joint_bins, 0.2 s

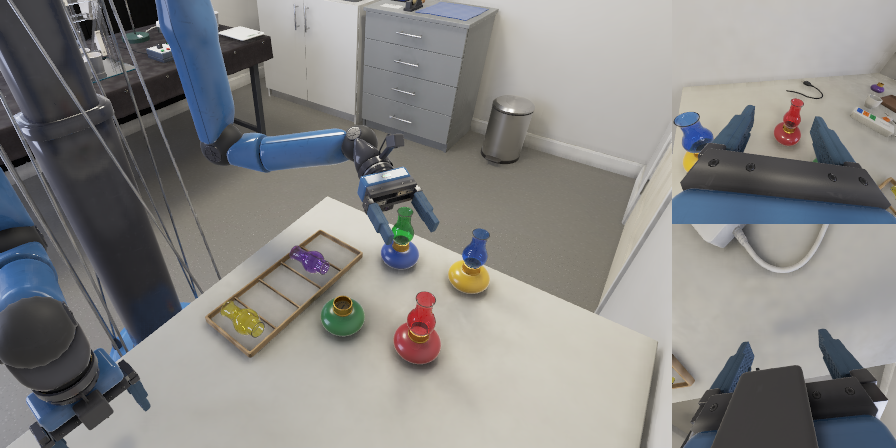R joints 7 -1 114 0 -113 -7, 415 -259 54, 0 0 -100, 0 -100 0, 94. L joints 24 -3 109 62 -59 118, 574 255 176, 86 -44 -26, -46 -89 0, 79. Torso joints 686. Base. Camera 839 -258 654, -50 59 -64, 76 65 0

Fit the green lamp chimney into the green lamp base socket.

128 128 128 128 128 128 255 156 121 136 141 104 116 214 128 128 128 128
